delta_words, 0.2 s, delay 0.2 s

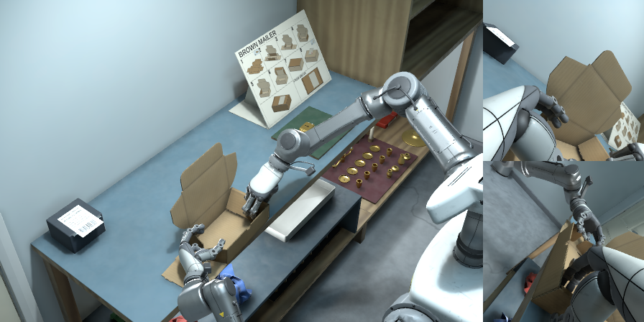R 24 1252 1276, -20 97 13, -67 -4 -74, 41, tips 14 25 133, 25 82 135, 6 82 135, -11 45 67. L -112 1217 1132, 56 14 82, 82 6 -57, 55, tips 13 -16 134, 25 -88 135, 8 -88 135, -10 -43 70. Base. Camera 1289, -1 64 77, 100 2 0

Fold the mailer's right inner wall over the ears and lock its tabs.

R right 4 down 5 away 6 tipaway 4 ccw 6 tipright 3 close 10t500505499i500493499m500494499r500500500 L down 4 tipaway 0 open 1t499501500i500501500m499500500r500500500 B500500500
